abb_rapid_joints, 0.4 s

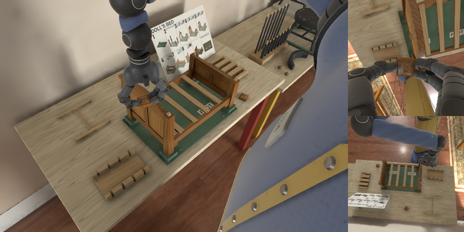R joints 96 58 -115 132 -74 -11 -67, 527 -316 1081, 0 -1 -100, -65 -76 1, 36, tips 0 -30 158, 15 28 160, -15 29 160. Torso joints 943. Base. Camera 206 165 1694, 26 -59 -77, -91 -42 2
MoveAbsJ [96.5,57.8,-115.1,132.0,-73.9,-11.0,-67.4], vmax, fine, tool0;
g_MoveTo 35.9;
Set_thumb [0.0,-30.0,158.0];
Set_index [15.2,28.3,159.6];
Set_middle [-15.2,28.5,159.7];
Set_torso [943.3];
Set_base [0.0,0.0,0.0];

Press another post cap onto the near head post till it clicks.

MoveAbsJ [94.7,62.0,-117.0,138.5,-74.0,-15.7,-79.0], vmax, fine, tool0;
g_MoveTo 21.0;
Set_thumb [0.0,-16.5,151.7];
Set_index [15.2,16.4,154.8];
Set_middle [-15.2,16.6,154.9];
Set_torso [947.5];
